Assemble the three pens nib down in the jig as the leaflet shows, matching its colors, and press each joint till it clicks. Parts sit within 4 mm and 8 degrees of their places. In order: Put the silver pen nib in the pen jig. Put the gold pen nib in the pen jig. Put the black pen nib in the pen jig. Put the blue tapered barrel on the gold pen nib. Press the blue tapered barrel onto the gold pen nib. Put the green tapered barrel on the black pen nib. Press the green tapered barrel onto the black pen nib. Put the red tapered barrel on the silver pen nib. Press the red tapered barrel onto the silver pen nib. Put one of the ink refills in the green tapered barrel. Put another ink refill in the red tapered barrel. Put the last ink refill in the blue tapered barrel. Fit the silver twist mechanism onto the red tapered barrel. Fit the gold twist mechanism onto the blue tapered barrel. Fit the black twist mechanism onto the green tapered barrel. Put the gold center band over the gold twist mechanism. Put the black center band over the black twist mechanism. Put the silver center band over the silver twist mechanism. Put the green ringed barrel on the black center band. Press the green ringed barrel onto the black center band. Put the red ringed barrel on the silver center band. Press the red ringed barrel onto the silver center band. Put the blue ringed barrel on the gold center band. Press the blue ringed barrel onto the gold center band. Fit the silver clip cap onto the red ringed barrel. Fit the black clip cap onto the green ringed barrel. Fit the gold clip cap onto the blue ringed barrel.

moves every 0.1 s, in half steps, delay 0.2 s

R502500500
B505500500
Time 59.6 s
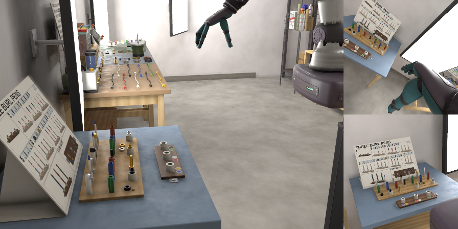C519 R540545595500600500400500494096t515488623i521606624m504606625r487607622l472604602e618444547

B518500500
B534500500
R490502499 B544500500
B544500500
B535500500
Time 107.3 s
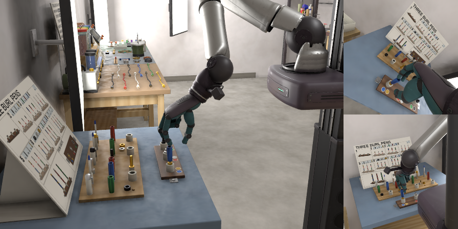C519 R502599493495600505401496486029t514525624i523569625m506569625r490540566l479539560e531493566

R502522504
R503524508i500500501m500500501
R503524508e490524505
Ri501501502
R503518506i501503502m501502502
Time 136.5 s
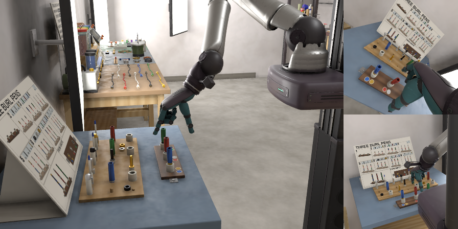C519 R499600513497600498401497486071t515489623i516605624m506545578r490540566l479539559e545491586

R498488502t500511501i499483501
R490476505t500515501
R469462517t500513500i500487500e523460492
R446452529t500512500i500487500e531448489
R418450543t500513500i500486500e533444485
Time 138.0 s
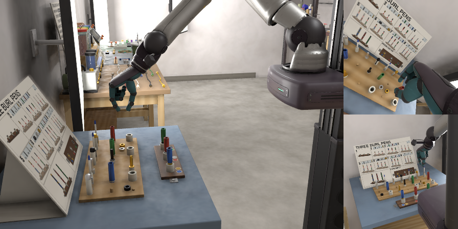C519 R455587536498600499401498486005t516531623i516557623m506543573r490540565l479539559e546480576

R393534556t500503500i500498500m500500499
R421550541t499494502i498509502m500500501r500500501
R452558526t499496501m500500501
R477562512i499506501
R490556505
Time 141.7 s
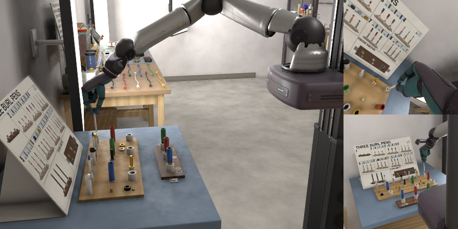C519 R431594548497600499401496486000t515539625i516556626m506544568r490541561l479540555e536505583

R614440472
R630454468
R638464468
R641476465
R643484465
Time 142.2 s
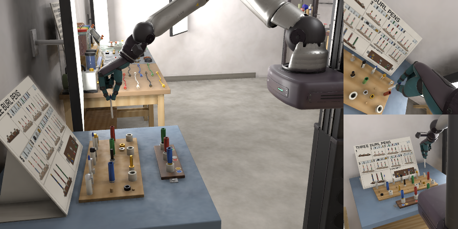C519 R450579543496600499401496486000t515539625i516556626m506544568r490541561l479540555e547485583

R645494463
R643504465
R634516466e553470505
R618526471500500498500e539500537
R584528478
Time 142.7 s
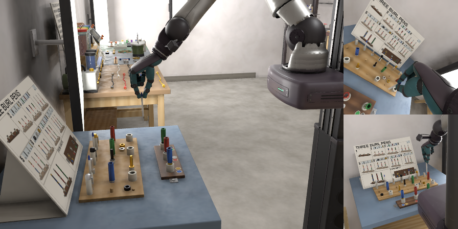C519 R477577536496600500401496486000t515539625i516556626m506544568r490541561l479540555e561466574

R553526485
R527520492
hold
hold
hold
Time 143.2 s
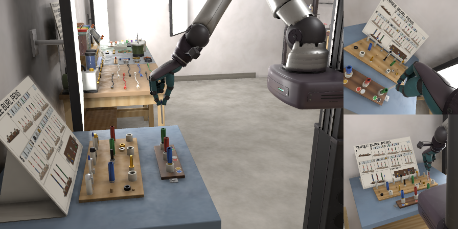C519 R490582533497600500401497486000t515539625i516556626m506544568r490541561l479540555e565468581

hold
R506508501498500502500
R508514501497500506500
R508518501
R506518499497500506500
R504518500
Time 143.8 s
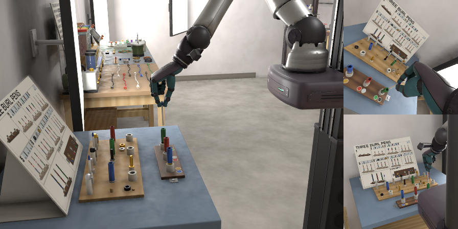C519 R491583533496600499401496486000t515539625i516556626m506544568r490541561l479540555e565470583

R504518500
R504524500
R504532500
R502542500
R502548500e475560530
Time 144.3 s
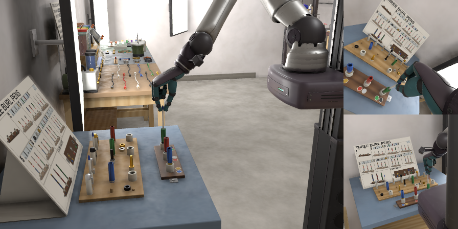C519 R491587533493600498401493486000t515539625i516556626m506544568r490541561l479540555e564477589

R502546500e476560528
R502542500e480554524
R502536500e484544520
R502530500e487536513
R502520500e491524509
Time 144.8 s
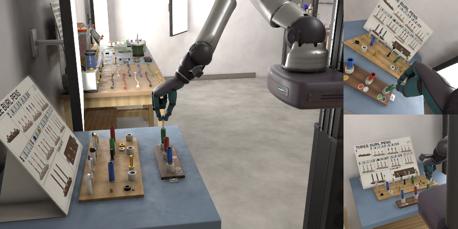C519 R491596533493600498401493487000t515539625i516556626m506544568r490541561l479540555e559487595

Re494514505
hold
hold
hold
Rt501504499i501495499
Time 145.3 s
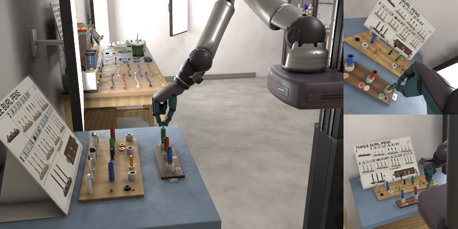C519 R491600533493600498401493486000t515539625i516556626m506544568r490541561l479540555e557492597

Rt500501500i500498500
Rt500499500i500501500
Rt500497500i500503500
Rt500495499i499505499
Rt500491499i499509499m500500502r500500502l500500502
Rt500493500i499506500m500499503
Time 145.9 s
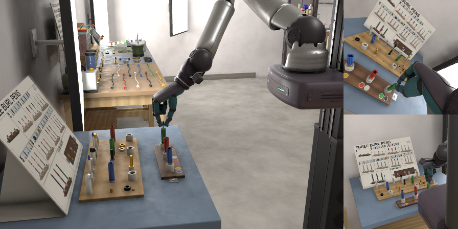C519 R491600533493600498401493486000t515538625i516557626m506544568r490541561l479540555e557492597

Rt500496500m500500505r500500503l500500503
R502496500m500500503
R502486500i500499500m500500502r500500502
R502472500m500500501r500500502l500500501
R500452500m500500501
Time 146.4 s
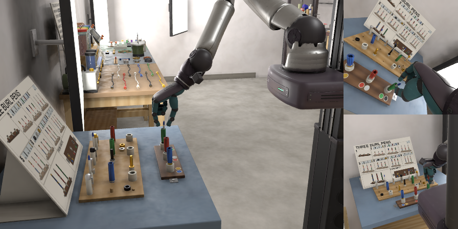C519 R491600533493600498401493486009t515530624i515565626m506543572r490541563l478540557e557492597

R494440499r500499501l500499501e521434464
R467438491e506432449
R434446482502500498500e482440433
R399458473
R375470467
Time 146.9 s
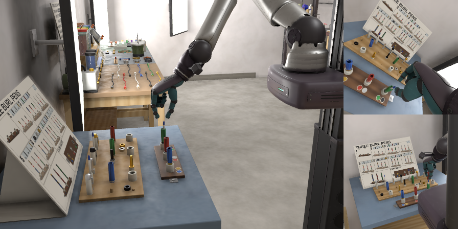C519 R490592533493600498401493487009t515530624i515564626m506543574r490540566l478539559e560482592

R360480462e421490407
R354490461502500498500e416508411
R352500461
R354508461
R358522464
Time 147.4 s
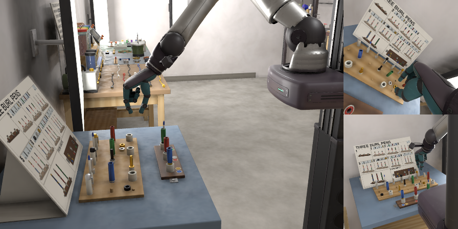C519 R469587528495600498401495486009t515530624i515564626m506543574r490540566l478539559e548477575

R371534467500500500500
R401548475
R434556482
R467562493502500500500
R488560497
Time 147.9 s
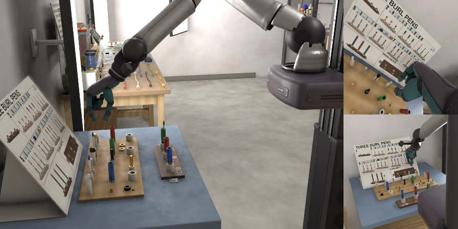C519 R440591520497600499401496486009t515530624i515564626m506543574r490540566l478539559e532491566

R498552500
R502542500
R502526502
R502514502
hold
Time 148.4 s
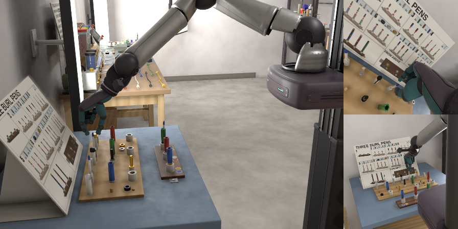C519 R435602519497600500401497486009t515530624i515564626m506543574r490540566l478539559e526500563

hold
R502500500
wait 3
Rt500504500i500494500
hold
Rt500504500i501493499
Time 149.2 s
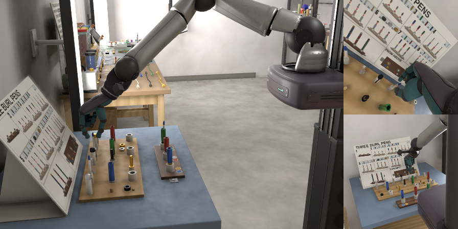C519 R435604519497600500401497486009t515530624i515564626m506543574r490540566l478539559e526501562

Rt500504500i501493499
Rt500504500i501494500
Rt500504500
Rt500501500i500498500
Rt501504499i501495498m500500499r500500499l501500499
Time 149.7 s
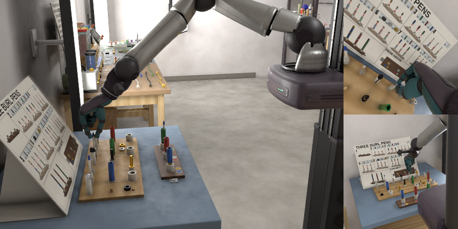C519 R435604519497600500401497486000t515535624i516555626m506543574r490540566l478539559e526501562

Rm500500497r500500498l501500498
Rt501506498i501494498r500500497l501500497
Rm500500497
Rm500500497r500501498l500501498
Rt500505499r499501498
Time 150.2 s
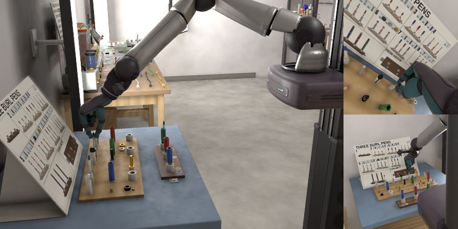C519 R435604519497600500401497486000t515536625i517553626m506543572r490540565l479539558e526501562

hold
hold
R502490502
R502478502
R502456502
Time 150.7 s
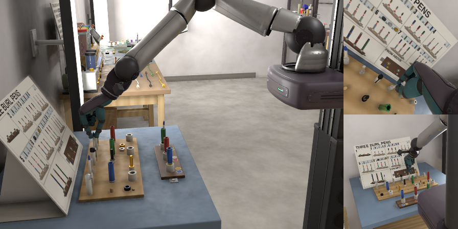C519 R435604519497600500401497486000t515536625i517553626m506543569r490541561l479540555e526501562

R504436500
R508420499
R518410498
R548412496
R582416491
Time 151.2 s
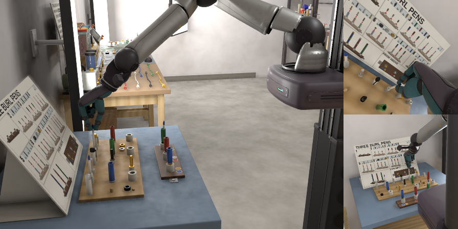C519 R435596519497600500401497486000t515537625i517553626m506543569r490541561l479540555e528496564

R613430488
R635444484
R649460485
R655472484
R659484484e580422491
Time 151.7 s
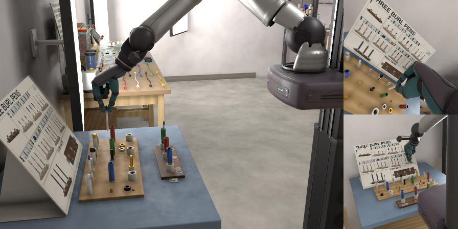C519 R450580517496600500401496486000t515537625i517553626m506543569r490541561l479540555e540479565

R659496484e572440500
R651510485t502505498r500501499l500500499e557462513
R635520486e538482521
R601528489e514502523
R566528492
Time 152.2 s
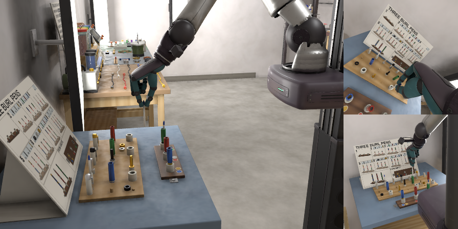C519 R480577514496600500401496486000t515537624i517553626m506543569r490541561l479540555e555464563

R534522497
R516514499
hold
R504502502
R502500502
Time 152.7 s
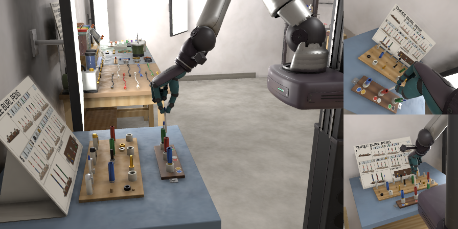C519 R493582512497600500401497486000t515537624i517553626m506543569r490541561l478540555e556465567

hold
hold
R502508502498500502500
R504514504497500506500
R504518504
R504518502
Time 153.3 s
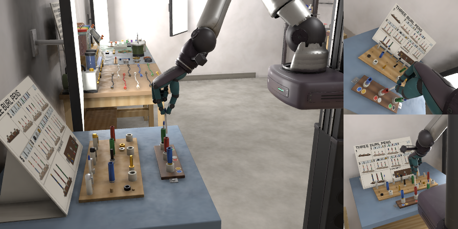C519 R493583512496600500401496486000t515537624i517553626m506543569r490541561l478540555e555466568

R504516500
R502518500500500502500
R502526500
R502534500
R502542500
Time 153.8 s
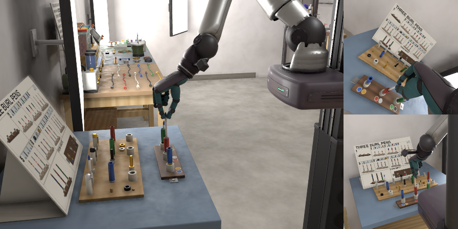C519 R493587512494600498401494486000t515537624i517553626m506543569r490541561l478540555e552471572

R502546500
R502546500
R502540500e470550521
R502534502e476544518
R502528502e481536516
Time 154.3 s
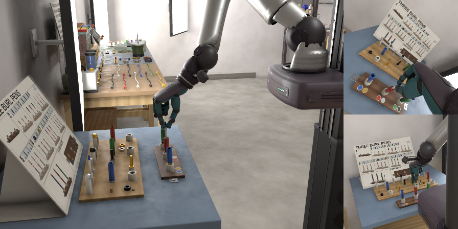C519 R493595512494600499401494486000t515537624i517553626m506543569r490541561l478540555e546479575

R502518502e489524507
Re494512503
hold
R502500500
hold
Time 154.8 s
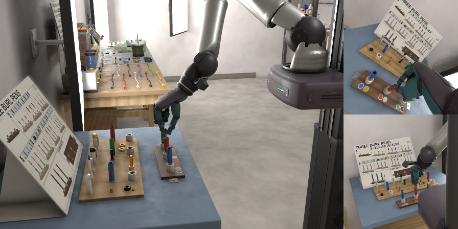C519 R493599513494600499401493486000t515537624i517553626m506543569r490541561l478540555e543485577

hold
Rt500502499i500497499
Rt500499500i500499500
Rt500498500i500502500
Rt500496500i499504500
Rt500492500i498515500m500500502r500500501l500500501
Rt500493500i499511499r500500502l501499502
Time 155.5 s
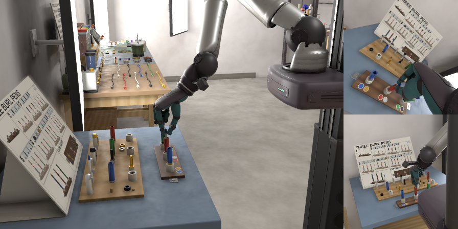C519 R493600513494600499401493486000t515535624i516553626m506543569r490541561l478540555e542485577

Rt500498500i499507499m500500502l501498503
Rm500500502r500500502l501499503
R502494502i500499500m500500502r500500502
R502482502m500500502r500500502
R502466500m500500502r500500502l500500501
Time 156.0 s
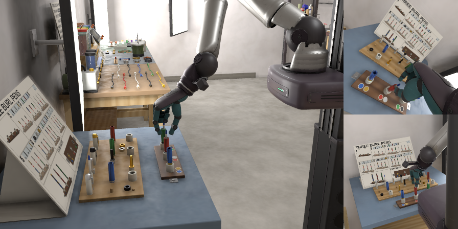C519 R493600513494600499401493486010t515529624i515564625m506543571r490541563l479539558e542485577

R500450500l500500501
R489442491r500499501
R468442479r500499501
R442448459e499460444
R416458439500500498500e478478432
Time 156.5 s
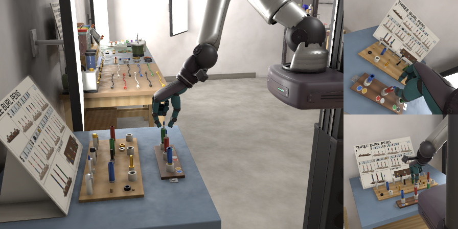C519 R493593513493600499401493486009t515530624i515564625m506543573r490541565l479539559e546478575

R399468427e459498425
R390480417500500498500e447516422
R386488416e439530425
R384494414e435544427
R384502414500500500500e432558432
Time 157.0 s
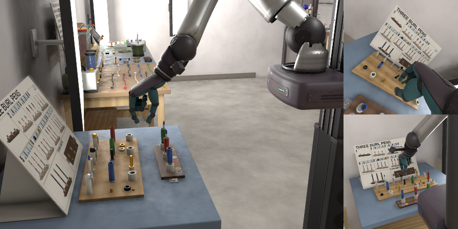C519 R475586500495600499401495486009t515530624i515564625m506543574r490540566l479539559e542474562

R384512416502500498500e430572434
R388524418
R395534423
R414548437500500500500
R440558457
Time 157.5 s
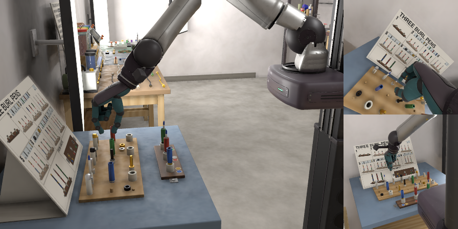C519 R454587485496600499401496486009t515530624i515564625m506543574r490540566l479539559e529485548

R464564477
R483560489
R494552497
R500540500
R502530502
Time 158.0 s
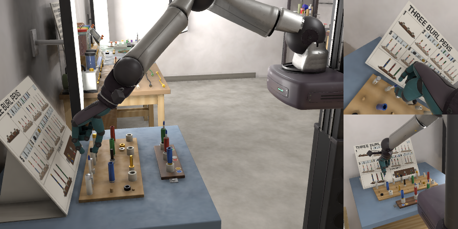C519 R441599476497600500401497486009t515530624i515564625m506543574r490540566l479539559e521500539

hold
R504510502
hold
hold
hold
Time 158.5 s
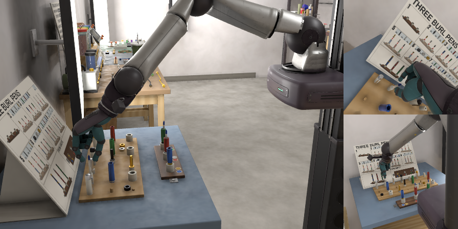C519 R441604476497600499401497486009t515530624i515564625m506543574r490540566l479539559e519503538

hold
hold
hold
R500496504
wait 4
R502498504
R503498506
hold
R503498506
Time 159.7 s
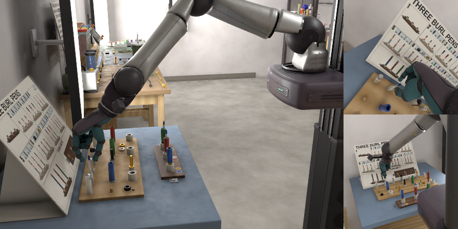C519 R441604476497600499401497486009t515530624i515564625m506543574r490540566l479539559e519503538

hold
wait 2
Rt500504500i500496500
hold
hold
Rt500504500i501496500m500500501
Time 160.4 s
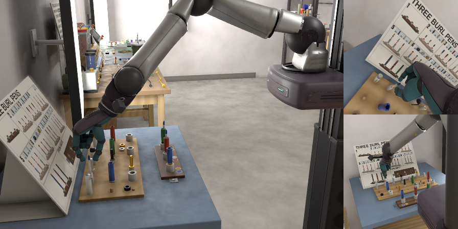C519 R441604477497600499401496486008t515531624i515563625m506543574r490540566l479539559e519503538

Ri501496500
Rt500503500
Rt500504500i500496500
Ri500496500
Rt500504500i500496500
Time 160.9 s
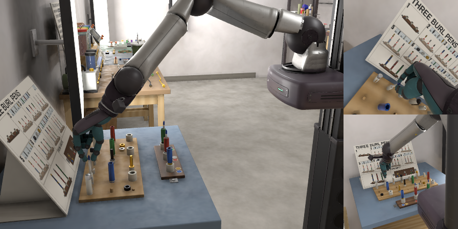C519 R441604477497600499401497486000t515536624i516557625m506543574r490540566l479539559e519503538

Rt500503499i500497499m500500499r500500499
Rm500500497r500500497l500501498
Rt500506498i501494498l501500497
Rm500500497r500500497
Rm500500497r500501498l500501498
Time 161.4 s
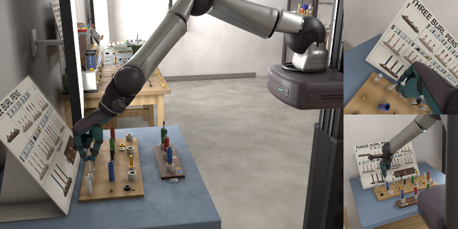C519 R441604477497600499401497486000t515538624i516555626m507543573r490540564l478539558e519503538

hold
hold
R502490502
R502478502
R502456502
R502434502
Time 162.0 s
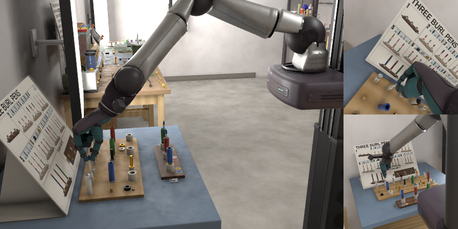C519 R441603477497600499401497486000t515538624i516555626m507543569r490541562l478540556e519503538

R504416502
R512406505
R541408512
R572414524
R605428535
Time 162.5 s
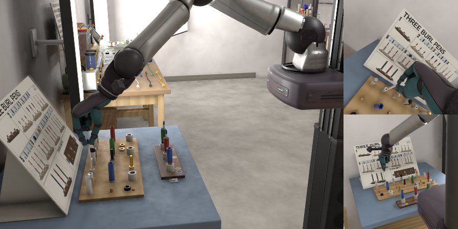C519 R442590477496600499401496486000t515538624i516555626m507543569r490541562l478540556e522496541

R628440541e572404544
R642458544e576408541
R649472547e580414537
R653486547e579422529
R655496547e577432525
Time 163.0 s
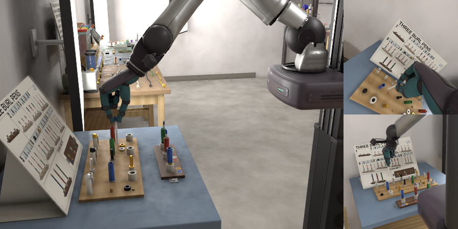C519 R463577483496600499401496486000t515538624i516555626m507543569r490541562l478540556e534478548

R647510545e564448522
R632522540e548466520
R597530532
R562530521
R533524509
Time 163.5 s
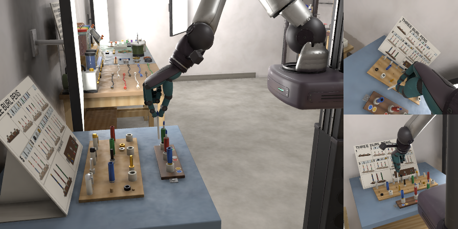C519 R488577491496600499401496486000t515538624i516555626m507543569r490541562l478540556e548465553

hold
hold
hold
R502500502
hold
